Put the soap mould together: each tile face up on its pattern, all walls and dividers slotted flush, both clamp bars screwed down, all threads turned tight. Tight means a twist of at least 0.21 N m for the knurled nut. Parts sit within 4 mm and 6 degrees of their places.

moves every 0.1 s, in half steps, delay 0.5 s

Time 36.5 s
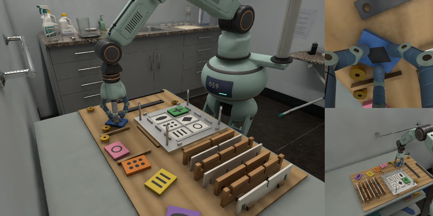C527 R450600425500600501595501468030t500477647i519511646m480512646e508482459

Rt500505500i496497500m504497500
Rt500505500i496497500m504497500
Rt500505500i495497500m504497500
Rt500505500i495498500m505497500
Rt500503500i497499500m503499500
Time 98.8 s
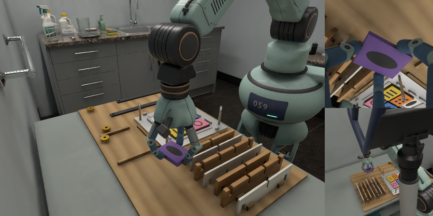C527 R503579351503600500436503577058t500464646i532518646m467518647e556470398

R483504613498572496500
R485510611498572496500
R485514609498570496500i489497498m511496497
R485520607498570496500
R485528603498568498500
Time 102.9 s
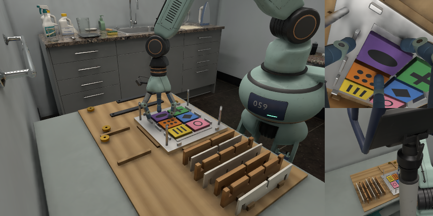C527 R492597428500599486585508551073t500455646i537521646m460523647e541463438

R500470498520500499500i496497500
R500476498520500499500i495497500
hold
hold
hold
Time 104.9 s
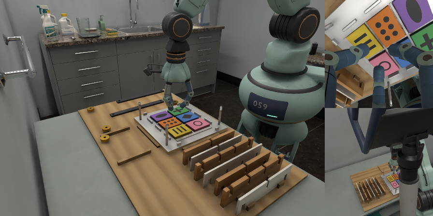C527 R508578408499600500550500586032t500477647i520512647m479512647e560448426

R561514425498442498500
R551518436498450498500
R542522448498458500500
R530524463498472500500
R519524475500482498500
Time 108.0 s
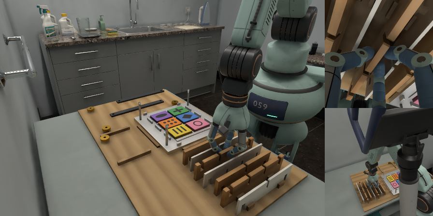C527 R540594367499600499447500585015t500484647i513508647m488508647e569456400

Rt500506498i495496496m507496497
Rt500511496i491493493m511493494
Rt500512494i489492492m513493493
R500490500m508494495
R500470500t500512494i491491494m507493496
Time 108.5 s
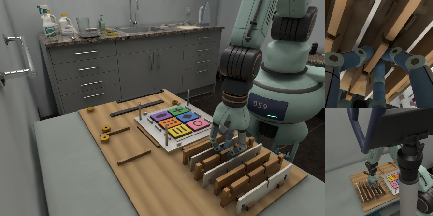C527 R540594367499600499447500585013t500482647i509506648m487508647e569456400

R498448502m506493496
R496430504500504500500t500511495i490492493m509493494
R485422515498516498500
R469416531496532498500
R450426550492552496500
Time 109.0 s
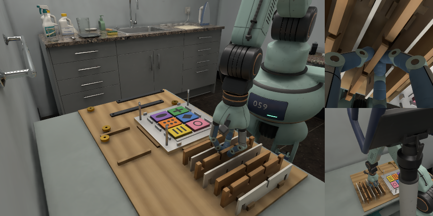C527 R540592367499600499447500585006t500484646i505506645m493506644e569456401

R435448567490568496500
R427476575488578497500
R422496577488580499500
R422512579488582501500
R426524577490578504500
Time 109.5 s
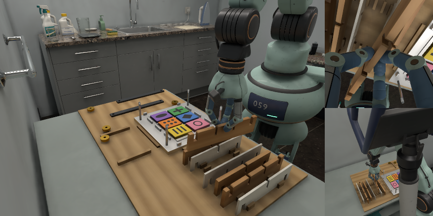C527 R535572371499600496462503593005t500484646i505505645m493505644e575445412

R429534575490576506500
R433540567492570508500
R441546559494560508500
R452546548496548508500
R464544534498536506500
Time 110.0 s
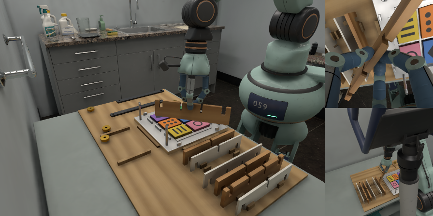C527 R515569392494599486535515593005t500484646i505505645m493505644e571441425

R479542521498522504500
R490530510500510504500
hold
hold
R502500500500500500500
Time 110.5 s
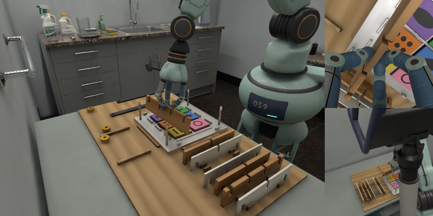C527 R498580409480597486578524558005t500484646i505505645m493505644e560447429

hold
hold
R498506502
R498512504
R498512504
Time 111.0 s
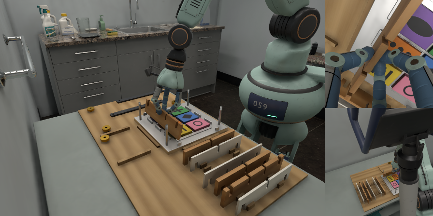C527 R496585411478597487582526552005t500484646i505505645m493505644e555451429

R500508502
R502504502
hold
R500502498502500496500
R496502496504500492500
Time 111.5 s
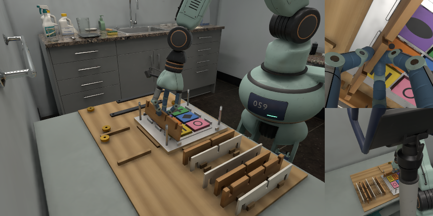C527 R496587412478597487582526552005t500484646i505505645m493505644e554452429

R492504494509500486500
R488506493511500482500
R488510493511500482500i491491494
R492510496511500484500
R496506500
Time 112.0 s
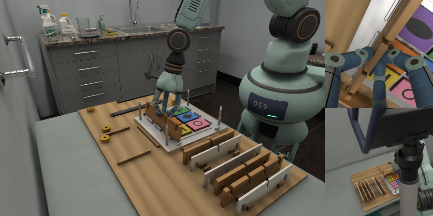C527 R496588412480597488582524552005t500484646i505505645m493505644e553453429

R498502500
hold
hold
R500502500t500506498i495496497m504497498
Rt500501500i499500500m501500500
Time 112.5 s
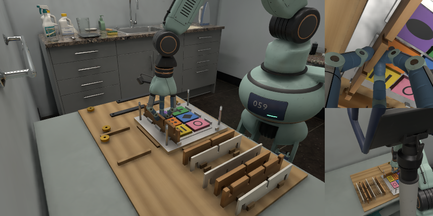C527 R494591410494600497584507553005t500484646i505505645m493505644e549458426

Rt500498500i502501500m498501500
Rt500496500i504502500m496502500
Rt500493499i510505500m493504500
Rt500493499i513505500m492504501
Rt500498500i510504501m493503502
Rt500501500m495502501
R500488500i502500501m497501501
R502468498
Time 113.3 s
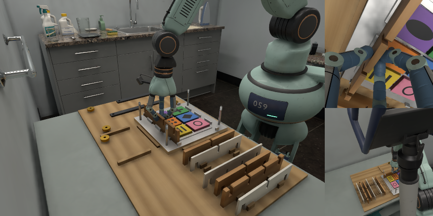C527 R494591410494600497584507553010t500481647i507506645m491507645e548459426

R513452487500492500500t500501500
R529448469502478498500
R546456450502466498500
R561466435500456498500
R571476425500446498500
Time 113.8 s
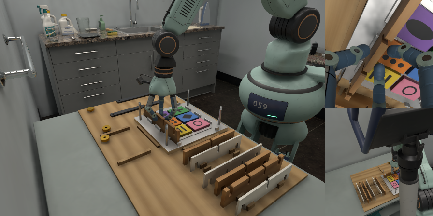C527 R494590410494600497584507553027t500477646i519511646m482511646e549458426

R572484421502444498500
R574490419502444496500
R574496421502444496500
R574500421502444498500
R574504421500444498500
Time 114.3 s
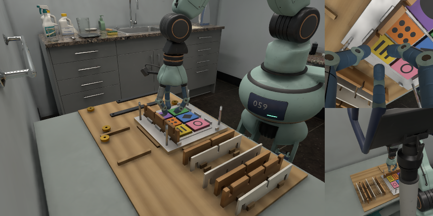C527 R504578400495600496569506572027t500478646i519511646m482511646e559449423

R574508421500442498500
R572510421502442498500
R570514423502446500500
R567518427500450500500
R561520435500454498500
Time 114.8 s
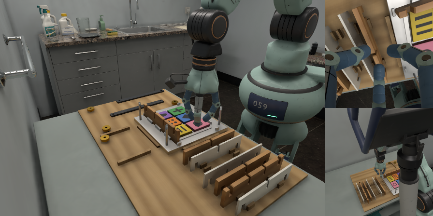C527 R524575378498600498523503597027t500478646i519511646m482511646e569447414

R550522446500460498500
R538526458500470500500
R525528471500480500500
R515522485500490500500
hold
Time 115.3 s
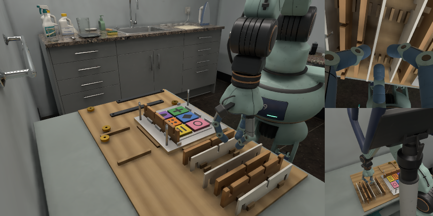C527 R543579357499600499470501595027t500478646i519511646m482511646e576450403

hold
hold
R500500500
R500502498
R500514500
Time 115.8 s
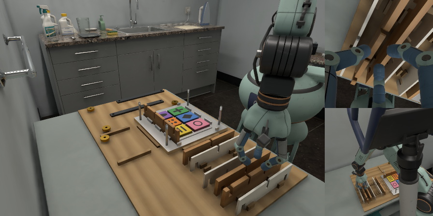C527 R553585346500600501447499585027t500478646i519511646m482511646e579455394

R500526502498498500500
R500532502
R500528500
R500522500
R500516500
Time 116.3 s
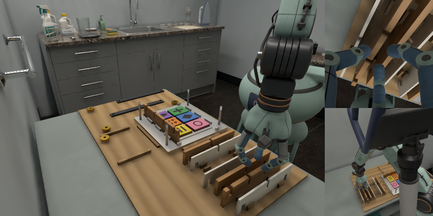C527 R553586346500600500447500585027t500478646i519511646m482511646e579455394

R500508500
hold
hold
Rt500504500i496498500m503498500
hold
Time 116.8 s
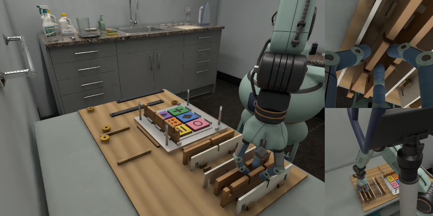C527 R553593346500600499447500584027t500478646i519511646m482511646e577459391

Rt500504500i496498500m504498500
Rt500504500i496498500m504498500
Rt500504500i496498500m504498500
Rt500504500i496498500m504497500
Rt500499500i500499500m504497500
Ri501500500m504497500
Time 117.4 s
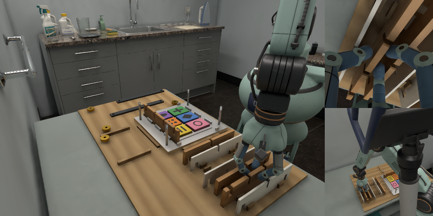C527 R553594346500600499447501585021t500482646i516509647m484509646e577460391

R500502500m505496500
Rt500505498i495497498m503497498
Rt500510496i490494495m507495495
Rt500514494i485491492m510492492
R500496500i489493494
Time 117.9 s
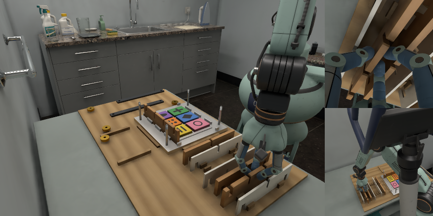C527 R553594346500600499447501585014t500483647i513508647m489507647e577460391

R500480500i491493494m510492493
R500462502t500511495
R500444504500502500500
R496432510500506500500
R488434538502518502500
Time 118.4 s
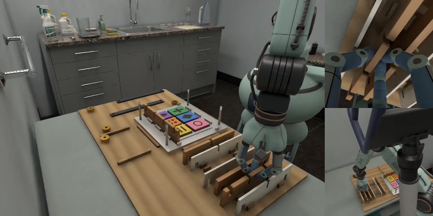C527 R553594346500600499447501585006t500485646i506506644m493506645e577460391

R481442567504530502500
R474456587504540502500
R470474595506546500500
R469488601506550500500
R469496601506550500500
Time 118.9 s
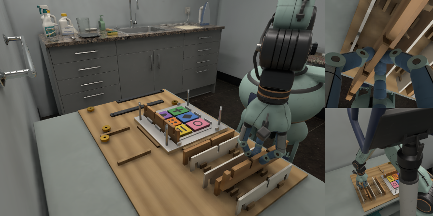C527 R552580348499600499450501586006t500485646i506506644m494506645e580453397

R469500603508552500500
R467504603508556500500
R470508599506556500500
R470512599506556498500
R467516601506556498500
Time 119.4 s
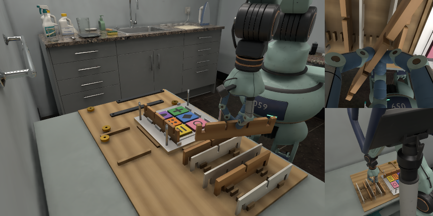C527 R545572374499600503489497599006t500485646i506506644m494506645e581442412

R467518601506558498500
R470522595506556498500
R472526589506554498500
R477528575504546498500
R481528559504536498500
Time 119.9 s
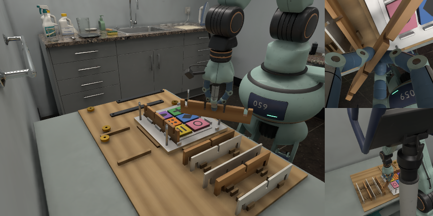C527 R537574402503600508540492591006t500485646i506506644m494506645e576439422

R486530543504524498500
R491528526502516500500
R495516512500508500500
hold
hold
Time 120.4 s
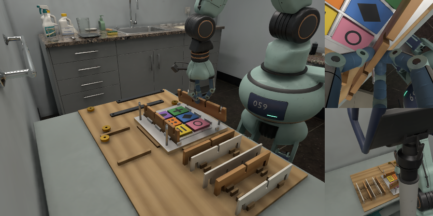C527 R530581426510599508578487561006t500485646i506506644m494506645e566442430

hold
R498506500500500502500
R498510500500500504500
R498512500500500504500
R500510500
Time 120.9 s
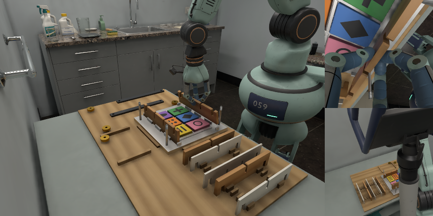C527 R528585431512599507584486552006t500485646i506506644m494506645e560446432

R498504500
R496502498
R500502500496500504500
R506504502494500510500
R510506504491500514500
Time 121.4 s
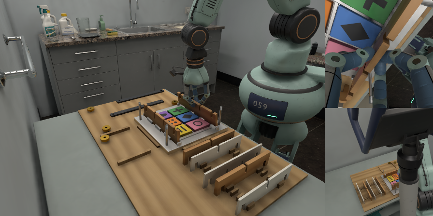C527 R528588431509599507584488552006t500485646i506506644m494506645e559447432

R512506505487500517500
R510510502485500517500
R508512506491500516500
R506508506
R502506504
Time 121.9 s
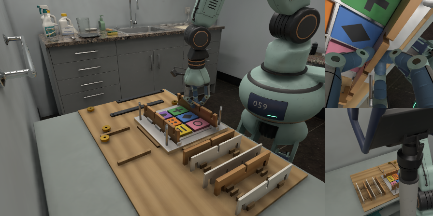C527 R528589431505600504585494553006t500485646i506506644m494506645e559447432

hold
hold
R498496500500500500500
R500490498500500498500
R496488494504500490500
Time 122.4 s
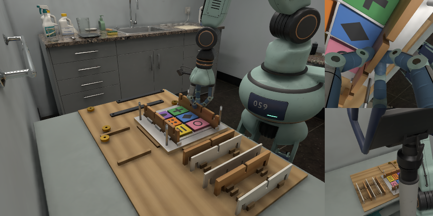C527 R530590432492600497585508553005t500485646i506506644m494506645e560445434

R492488494511500480500
R488488495515502473500
R486488495517502471500
R490490498513502477500
hold
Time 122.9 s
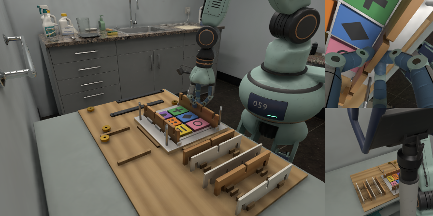C527 R530589432494600497585507553005t500485647i506506644m494506645e561444435

R500498500
R500498500500500500500
hold
hold
R500504500498500504500
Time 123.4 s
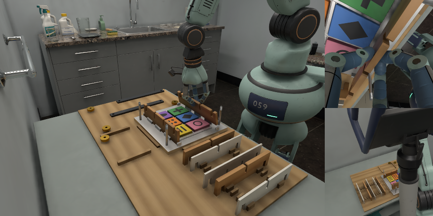C527 R528586431515598508584482551005t500485647i506506644m494506645e558447432

R502508500496498508500
R502510500496498508500
R500508500
R496504498
R496502496
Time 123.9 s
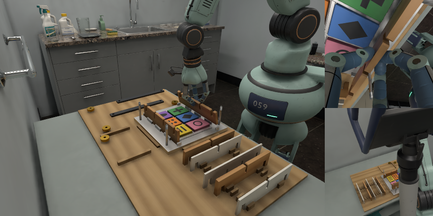C527 R528586431515598508584483551005t500485647i506506644m494506645e558447432

R500502498498500504500
R504504502494500510500
R508506506489500514500
R514508507487500515500
R512510503487500517500
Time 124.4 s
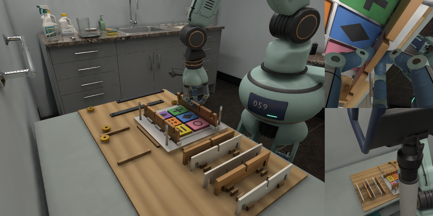C527 R527588431511599506584487552005t500485647i506506644m494506645e558448432

R508510504491500516500
R504508506m508493494
R500506504500500502500
hold
R500504500500500500500
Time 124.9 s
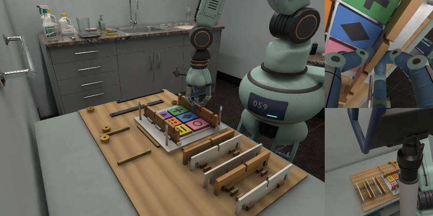C527 R529590431500600498585501553005t500485647i506506644m494506645e559446434

R500504500
hold
hold
R500496500
R500490498
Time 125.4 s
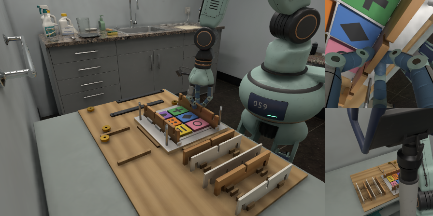C527 R530591432494600496585507552005t500485646i506506644m494506644e560445435

R496486494505500488500
R492486494511500478500
R488486497515502475500
R490488498513502475500
R494492500509500484500
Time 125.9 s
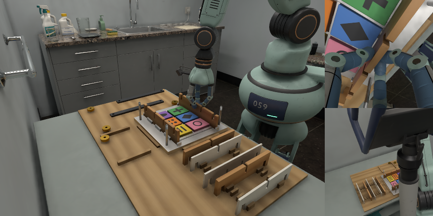C527 R530590432494600496585507552005t500485647i506506644m494506644e560445435

R498498500
hold
hold
R500504500498500502500
R500508500496500504500
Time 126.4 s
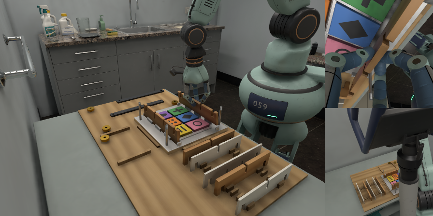C527 R528586431513599505585486551005t500485647i506506644m494506644e559446433

R502510500
R500508498498500502500
R496506496
R494502496500500502500
R498502498498500506500
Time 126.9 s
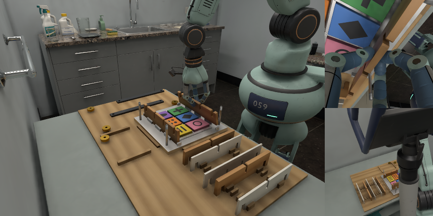C527 R528587431513599505584486552005t500485647i506506644m494506644e558447433

R504504502494500510500
R510506506491500514500
R512508507489500516500
R512510505489500516500
R508512504489500516500
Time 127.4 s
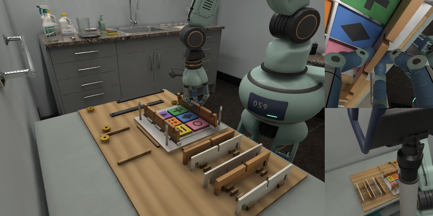C527 R527589430511599504585489552005t500485647i506506644m494506644e557448433

R506508504
hold
hold
Rt500509496i494495497m507494496
Rt500504499i498498499m503498499
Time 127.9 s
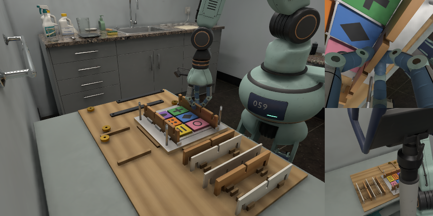C527 R529591431498600495585505552005t500485647i506506644m494506644e559446435

Rt500499500i501500500m499500500
Rt500497500i503501500m497501500
Rt500495500i504502500m496502500
Rt500494499i508504501m491504501
Ri509504502m491504502
Rt500499500i508503502m492503501
R500498500
R500480498500498500500
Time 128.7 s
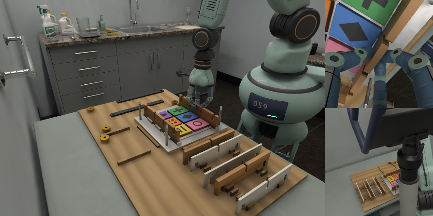C527 R530592432495600493585508552010t500482647i508507644m492507645e559446436

R502458492500494500500i502500501
R509450468502480500500m499500501
R515450441502462500500
R520462417502446498500
R523472399502436498500
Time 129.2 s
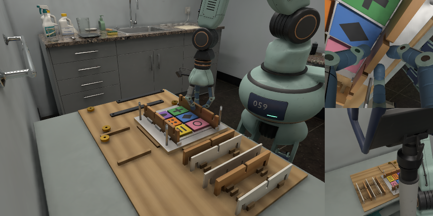C527 R530591432495600493585508552026t500478647i517511646m482511646e559446436

R525482391502432498500
R527490389502432498500
R527496387502434500500
R527500385502434500500
R527506387502436500500
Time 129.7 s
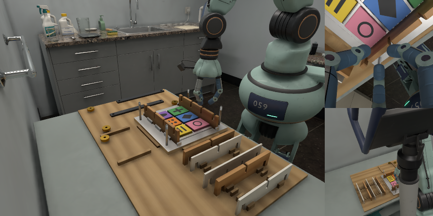C527 R533579417498600494563506577028t500478647i519511647m481511647e571439432

R527510389502438500500
R527514393500442500500
R527518397500446500500
R522522411500454500500
R517524427500462500500
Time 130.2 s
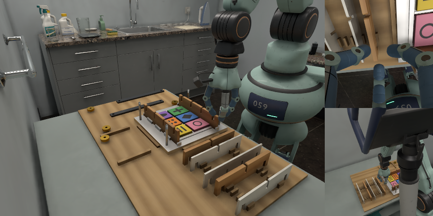C527 R541577387501600498505502600028t500478647i519511647m481511647e576441420

R512528447500472500500
R510528464498484500500
R505518482498492500500
hold
R500502500
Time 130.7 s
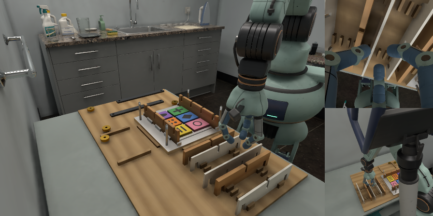C527 R547581360500600500457500590028t500478647i519511647m481511647e577449404

hold
R500502500
R500512500500500502500
R500526502498500502500
R500530502
R498528500
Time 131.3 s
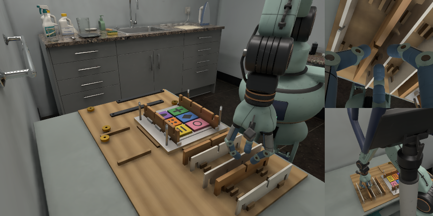C527 R549586353500600500447500585028t500478647i519511647m481511647e576454397

R500524500
R500518500
R500510500
hold
hold
